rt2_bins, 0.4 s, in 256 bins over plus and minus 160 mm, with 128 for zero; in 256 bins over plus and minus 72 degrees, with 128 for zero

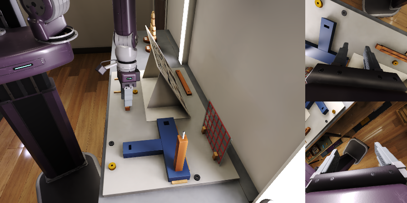R 319 -146 319, 16 41 -90, 67 -72 -21, 94. L 231 339 153, 10 -13 -99, -97 20 -12, 42. Base. Camera 749 143 602, -66 39 -64, 51 86 1

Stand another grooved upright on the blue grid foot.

0 128 129 128 128 128 128 0 87 150 106 94 123 178 140 128 128 128
